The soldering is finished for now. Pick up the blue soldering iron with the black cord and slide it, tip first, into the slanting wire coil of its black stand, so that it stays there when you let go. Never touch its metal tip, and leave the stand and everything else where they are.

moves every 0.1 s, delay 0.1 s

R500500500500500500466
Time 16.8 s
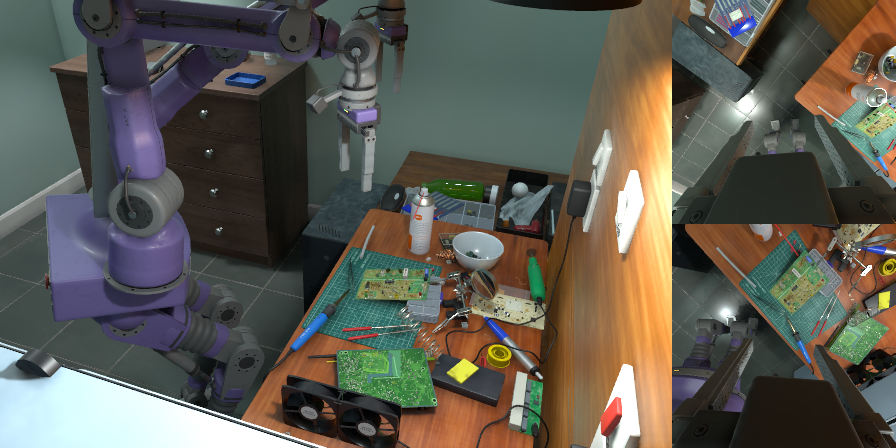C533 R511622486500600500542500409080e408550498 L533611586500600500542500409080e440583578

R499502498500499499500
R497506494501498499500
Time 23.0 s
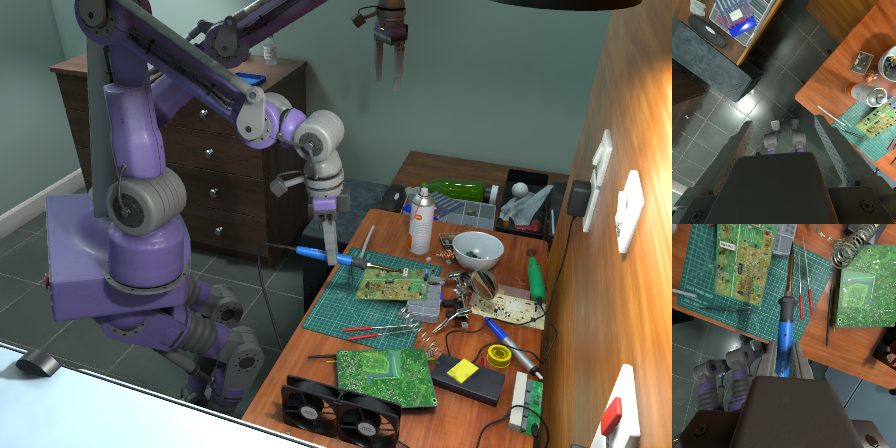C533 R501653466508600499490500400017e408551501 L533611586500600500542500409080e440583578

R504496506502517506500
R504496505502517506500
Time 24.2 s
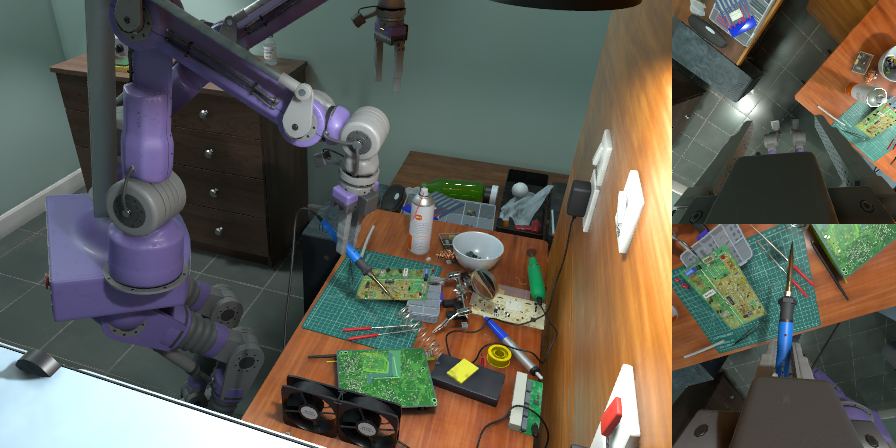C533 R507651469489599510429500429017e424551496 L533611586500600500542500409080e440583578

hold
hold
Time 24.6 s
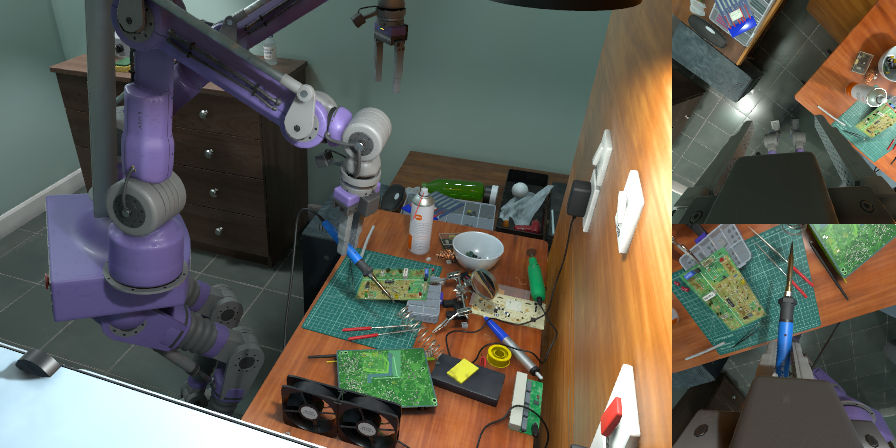C533 R508651469489599511429500430017e424551496 L533611586500600500542500409080e440583578

R509505491
R509506491
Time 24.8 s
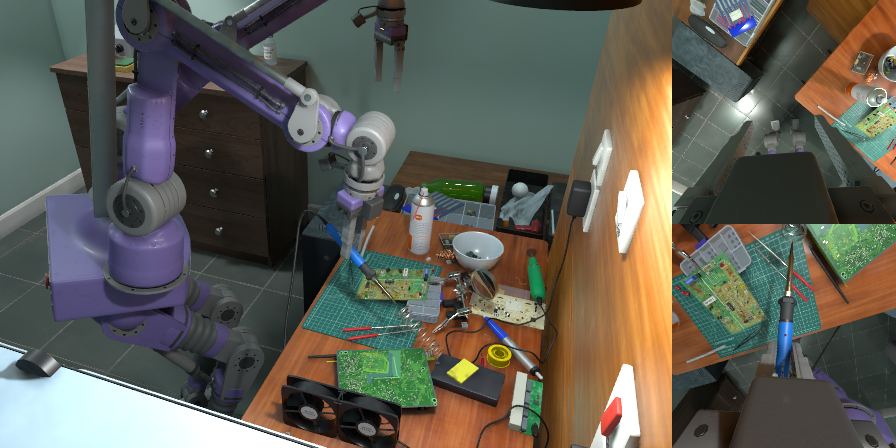C533 R510652467489599511428500430017e426552495 L533611586500600500542500409080e440583578

R510507491
R510507490499500500500
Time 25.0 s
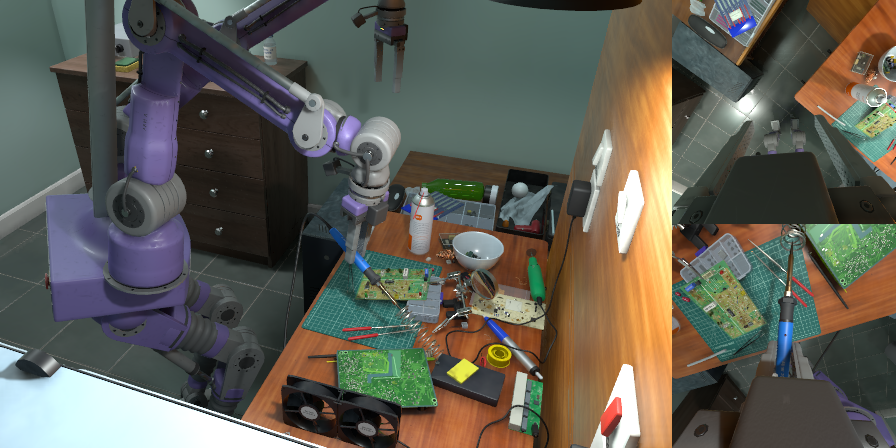C533 R512654465489599512428500430017e429552494 L533611586500600500542500409080e440583578

R511508488
R513509487
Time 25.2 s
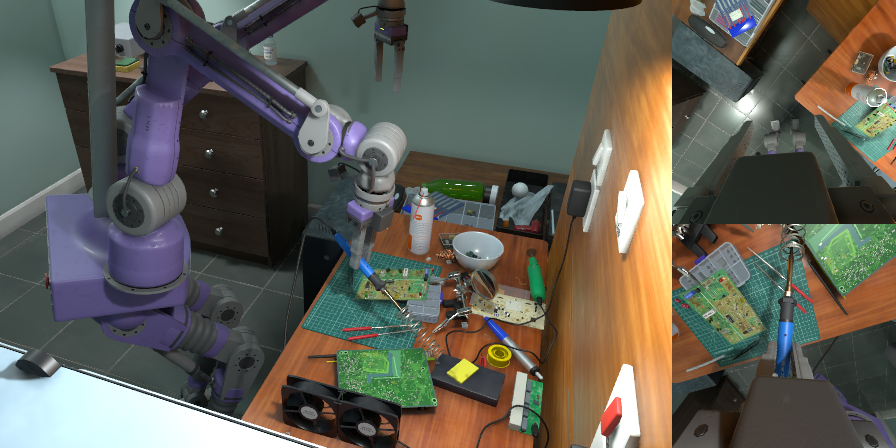C533 R514655463489599511428500430017e432553493 L533611586500600500542500409080e440583578

R513510487499500499500
R512510488498500498500
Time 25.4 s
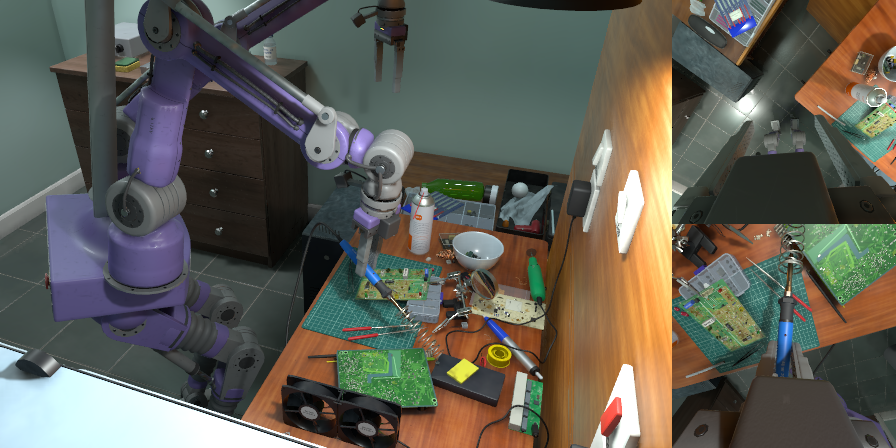C533 R517658460489599511428500430017e436554491 L533611586500600500542500409080e440583578

R509509490496500496500
R507507493496500496500
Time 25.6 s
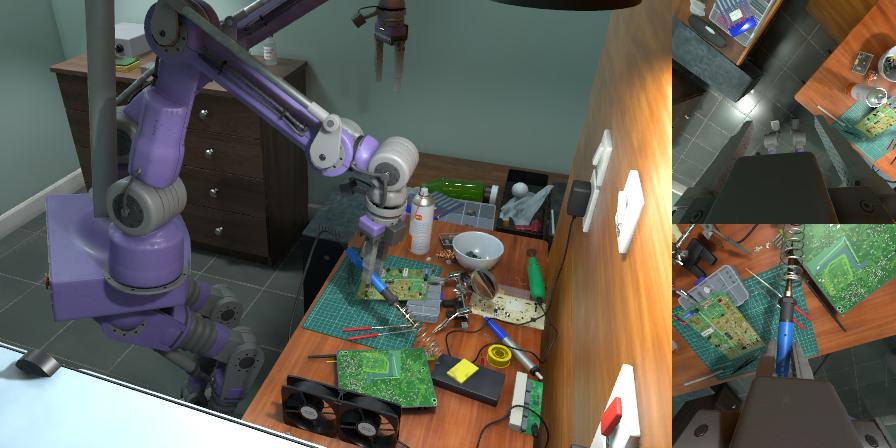C533 R519660458491599509428500430017e439555490 L533611586500600500542500409080e440583578

R505507495496500496500
R505507495496500496500
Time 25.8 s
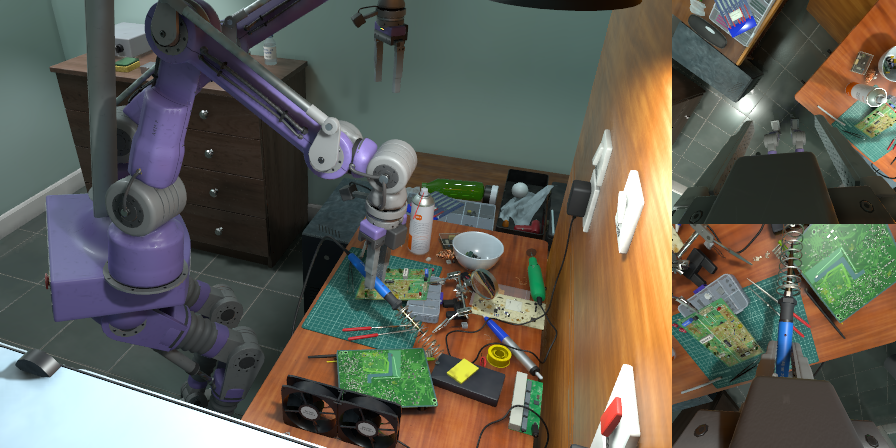C533 R520661457493600506428500430017e439555490 L533611586500600500542500409080e440583578

R504506497495500495500
R501505498496500496500
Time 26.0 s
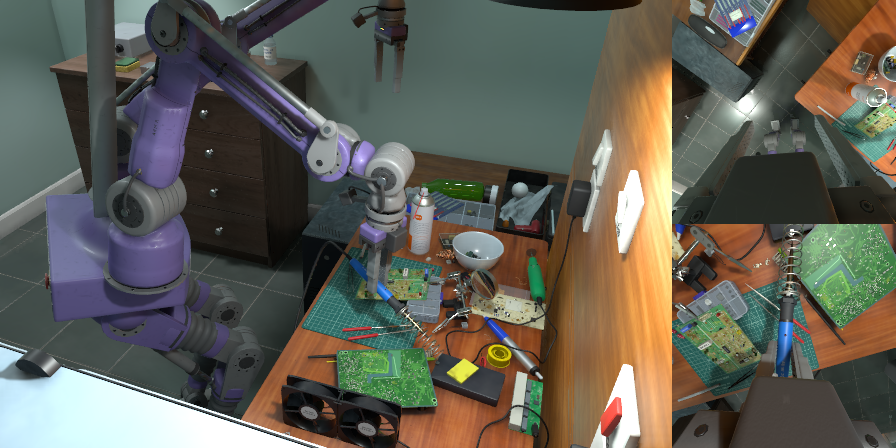C533 R522663455497600503428500430017e439555490 L533611586500600500542500409080e440583578

R500503499
R500501500499500499500
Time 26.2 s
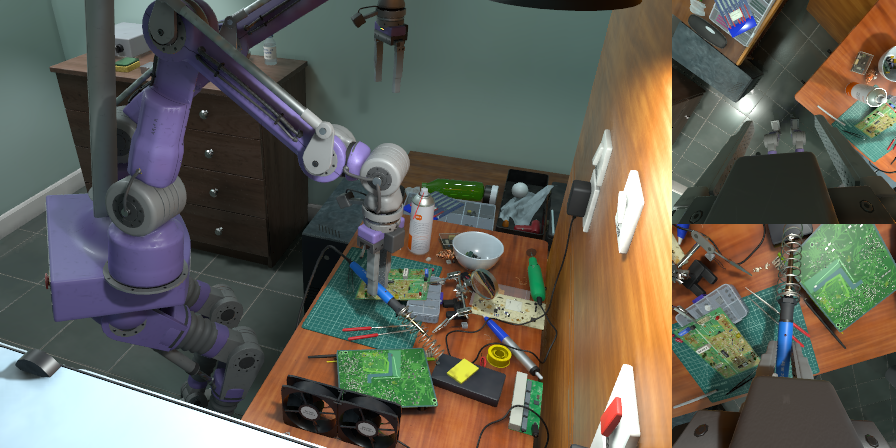C533 R522664455500600500428500430017e438555490 L533611586500600500542500409080e440583578

hold
R500500500
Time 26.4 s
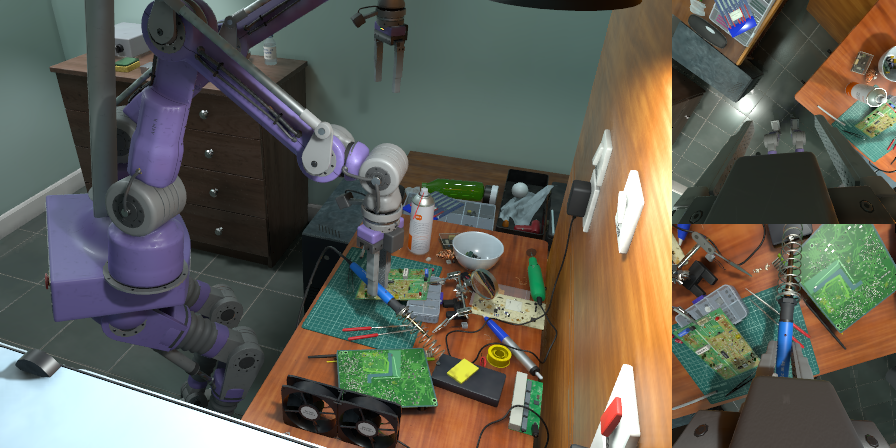C533 R522664455501600499428500430017e438555491 L533611586500600500542500409080e440583578

R500500500500500500518
hold
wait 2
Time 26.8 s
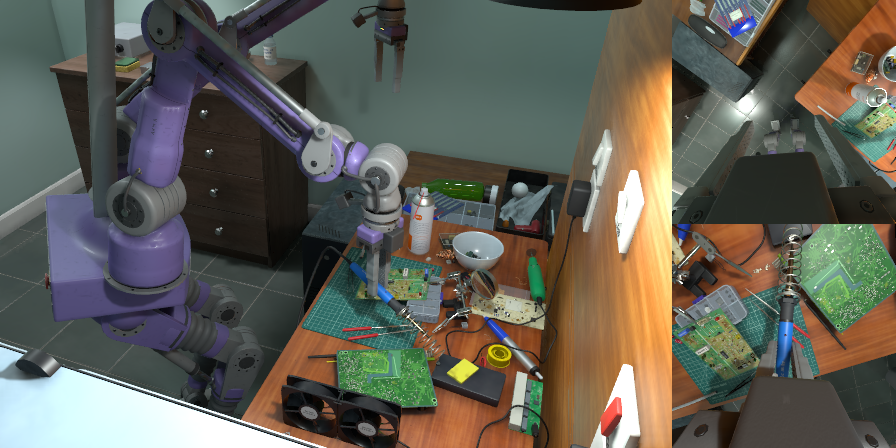C533 R522664455501600499428500430017e438554491 L533611586500600500542500409080e440583578

hold
hold
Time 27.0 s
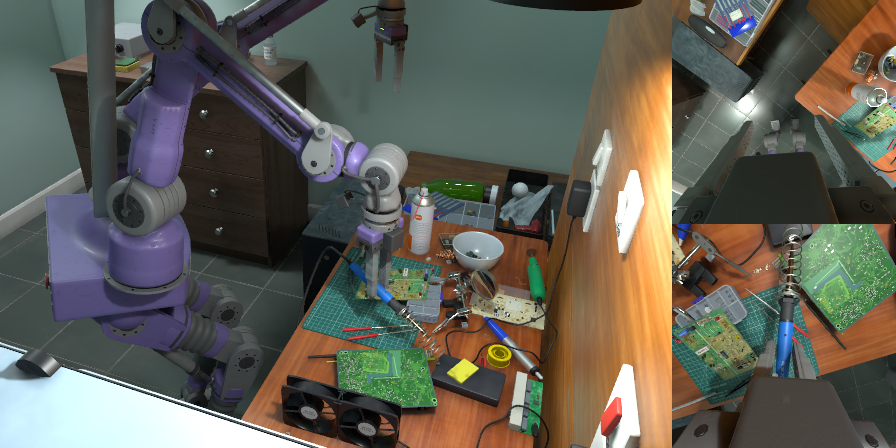C533 R522664455501600499428500430029e438554491 L533611586500600500542500409080e440583578

hold
hold
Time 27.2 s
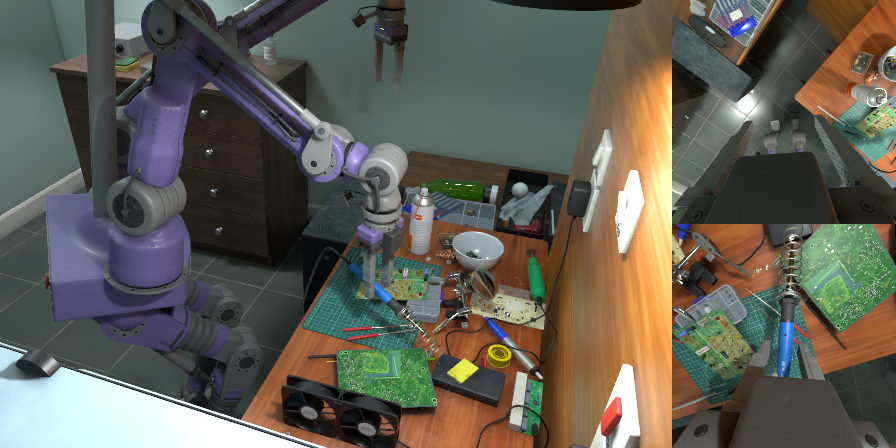C533 R522664455501600499428500430035e438554491 L533611586500600500542500409080e440583578

R500499500500500500514
R500495500
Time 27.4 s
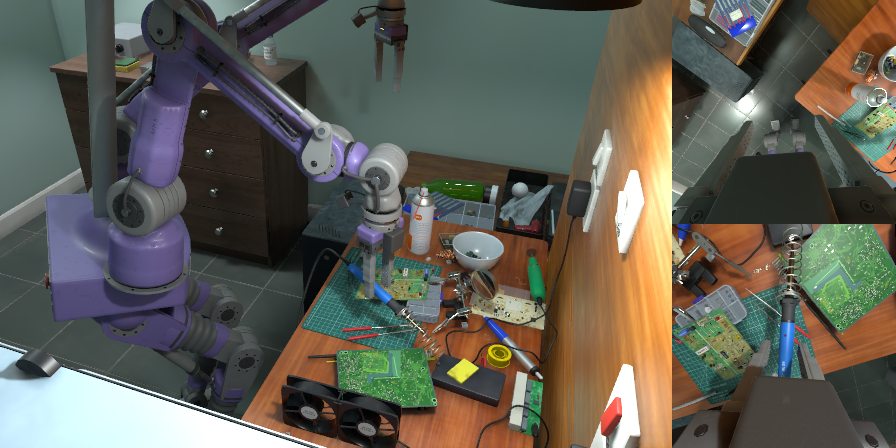C533 R522664455501600499428500430042e438554491 L533611586500600500542500409080e440583578

R500489500
R499481501
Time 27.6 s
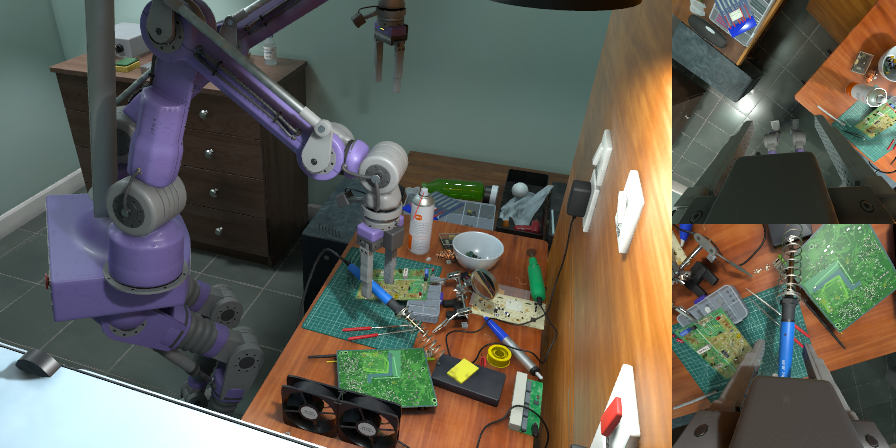C533 R522663455501600499428500430049e437554491 L533611586500600500542500409080e440583578

R498474502
R496469504
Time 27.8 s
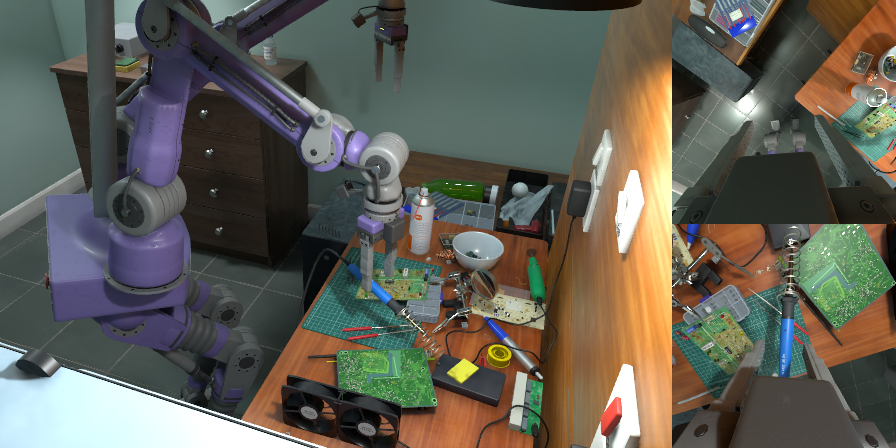C533 R521658455501600499428500430049e435554492 L533611586500600500542501409080e440583578

R494466506
R493468507
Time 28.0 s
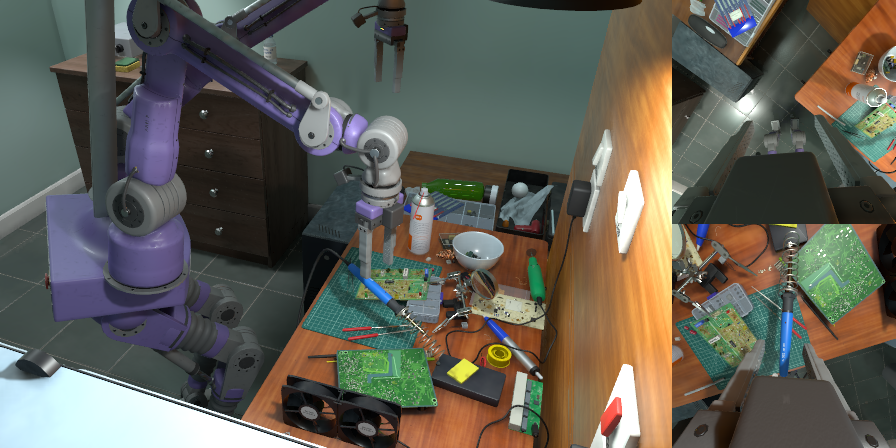C533 R521651456501600499428500430049e431553493 L533611586500600500542501409080e440583578

R493473507
R495481505
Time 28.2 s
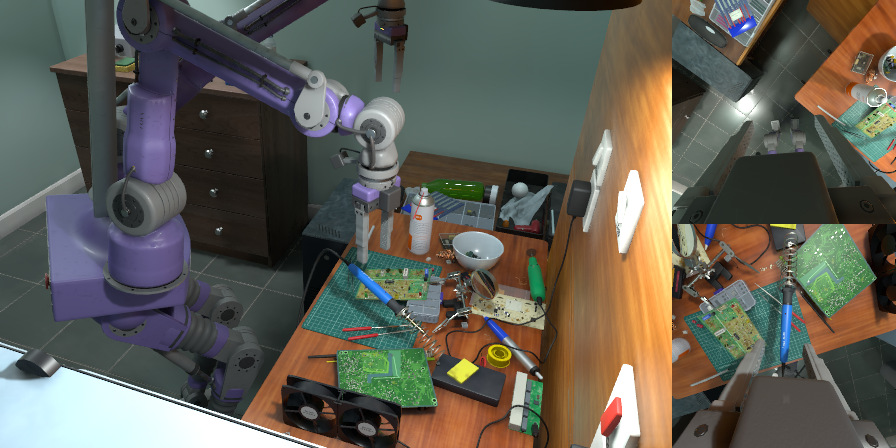C533 R519644458501600499428500430049e427552495 L533611586500600500542500409080e440583578

R497488503
R498495502
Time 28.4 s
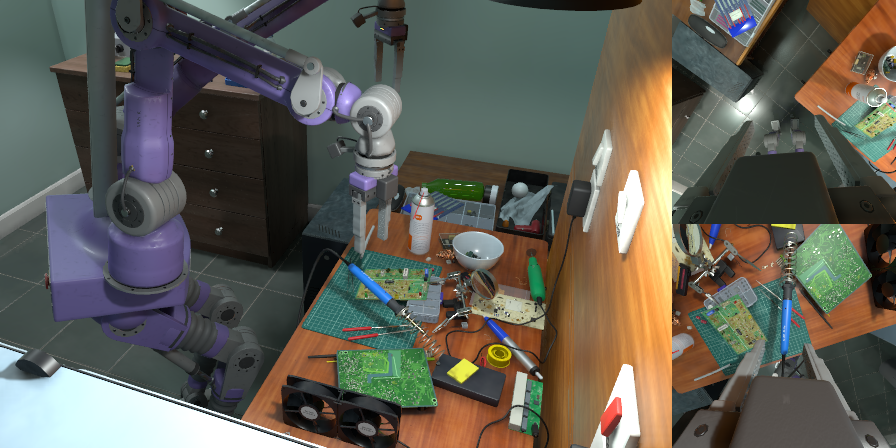C533 R518640459501600499428500430049e424551496 L533611586500600500542500409080e440583578

hold
R500500500
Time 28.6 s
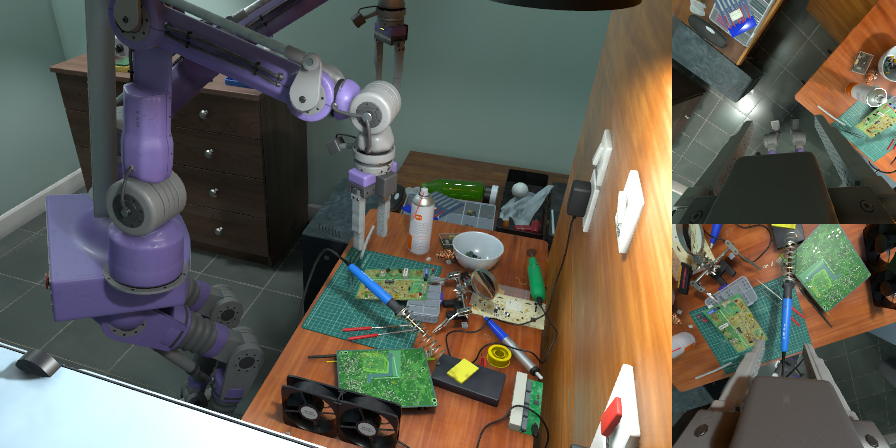C533 R518639459501600499428500430049e423551496 L533611586500600500542500409080e440583578

hold
hold
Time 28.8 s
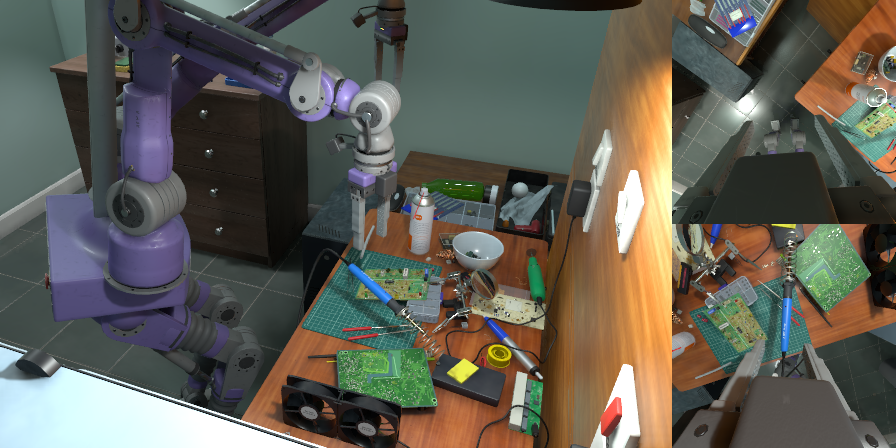C533 R518639459501600499428500430049e423551496 L533611586500600500542500409080e440583578

hold
hold
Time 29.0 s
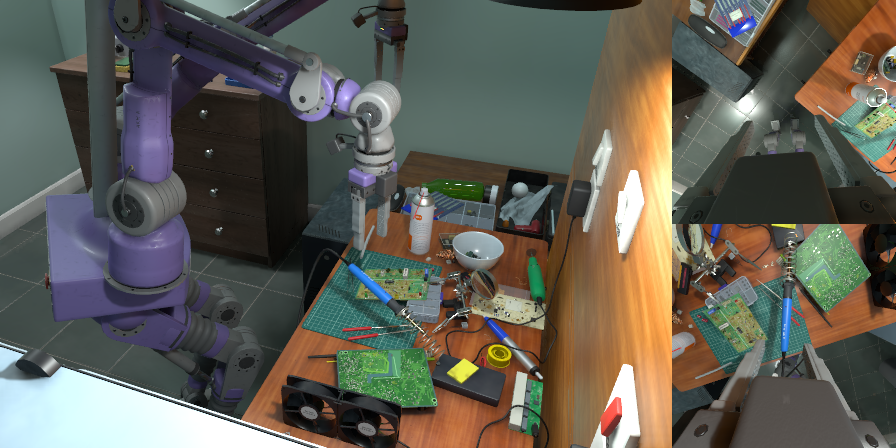C533 R518639459501600499428500430049e423551496 L533611586500600500542500409080e440583578

hold
hold
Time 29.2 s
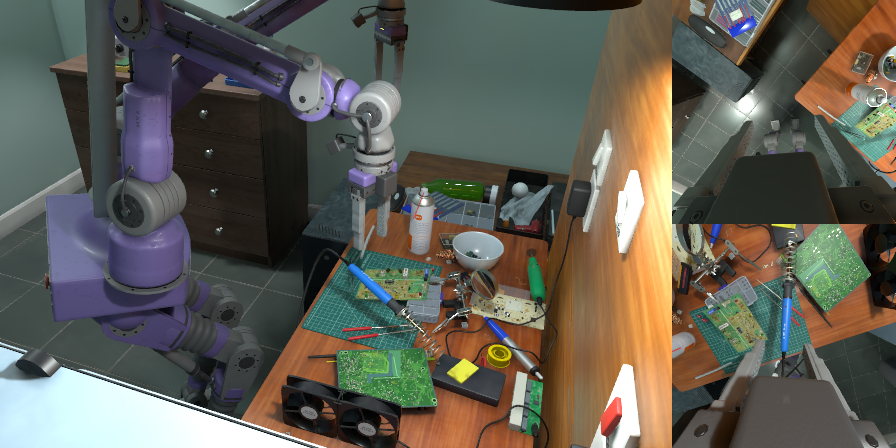C533 R518639459501600499428500430049e423551496 L533611586500600500542500409080e440583578

hold
hold
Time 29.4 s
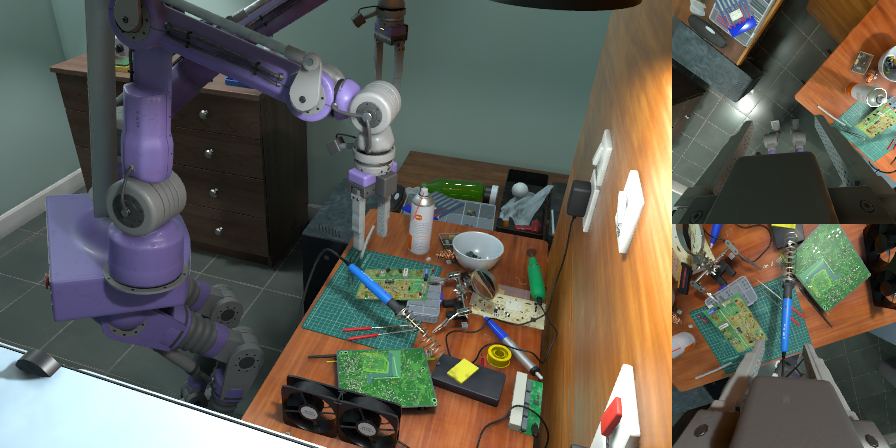C533 R518639459501600499428500430049e423551496 L533611586500600500542500409080e440583578

done
